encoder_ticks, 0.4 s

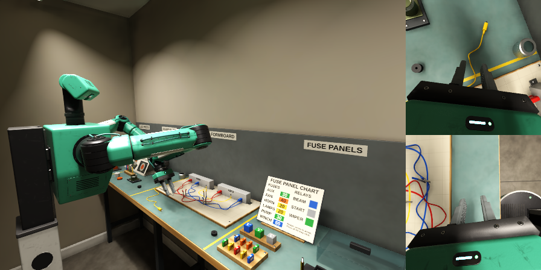R joints 96 19 -115 118 -95 100 1, 439 -134 114, 8 -54 -84, -99 -15 0, 31. L joints 103 32 -127 104 -112 82 -43, 614 265 104, 27 49 -83, 87 -49 0, 31. Torso joints 694. Base. Camera -134 -1051 563, 66 74 -13, 74 -67 -3
3140,2264,744,3392,962,3189,2056,31,3217,2410,609,3231,771,2986,1561,31,694,0,0,2048

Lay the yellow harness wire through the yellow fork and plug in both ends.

3100,2110,741,3282,1050,3158,2205,31,3179,2480,613,3134,707,2881,1384,31,692,0,0,2048
